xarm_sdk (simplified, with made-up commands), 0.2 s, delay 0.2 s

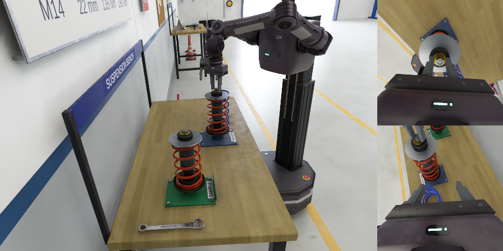R 472 -160 300, 47 52 -71, 74 -67 0, 80. L 546 15 303, 1 -1 -100, 35 -94 1, 29. Base. Camera 1258 1022 730, -42 -78 -46, -86 50 -7
right.set_servo_cartesian([472.4, -160.2, 299.7, 180.0, -44.8, 48.0])
right.set_gripper_position(615)
left.set_servo_cartesian([545.8, 15.4, 303.0, 179.4, -0.2, 20.3])
left.set_gripper_position(224)
base.move(0.0, 0.0, 0.0)

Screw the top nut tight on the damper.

right.set_servo_cartesian([472.3, -160.2, 299.3, 180.0, -44.7, 48.0])
left.set_servo_cartesian([545.4, 15.2, 302.7, 179.6, 0.6, 69.3])
base.move(-0.2, -0.1, 0.0)
